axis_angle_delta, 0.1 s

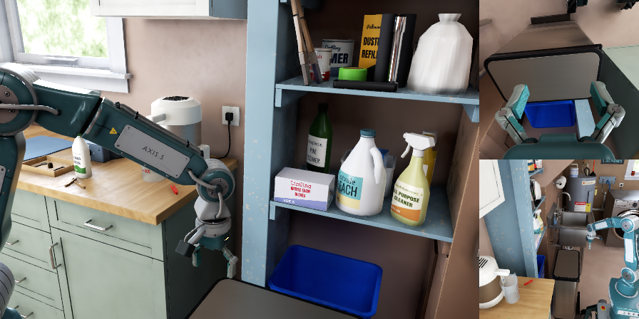R 317 -314 990, 0 0 -100, 0 100 0, 70. Base. Camera -246 -654 1459, 84 43 -33, 46 -89 2

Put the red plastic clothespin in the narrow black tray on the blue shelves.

position: 0.0 0.0 0.0
